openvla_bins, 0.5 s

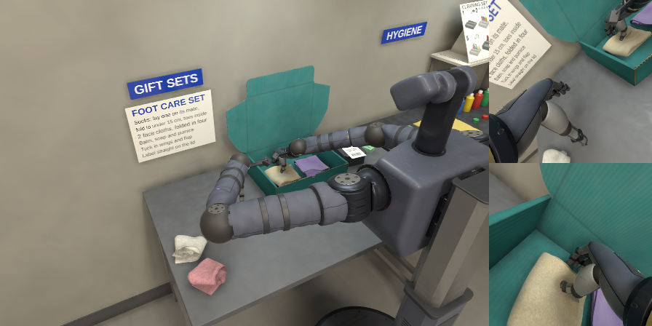R 163 19 1640, -3 74 68, -44 -62 65, 36, tips 15 20 124, 21 71 125, 4 72 125, -12 70 122, -27 72 109. L -26 101 1315, 3 81 58, 28 55 -79, 96, tips 15 13 123, 21 -106 124, 4 -106 125, -13 -107 121, -27 -101 104. Base. Camera 1809, -3 -81 -58

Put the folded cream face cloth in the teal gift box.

129 126 130 128 128 128 104 128 128 128 128 128 128 128 128 128 128 128 128 128 128 128 128 128 128 128 128 128 255 128 128 128 128 128 128 128 128 128 128 128 128 128 128 128 128 128 128
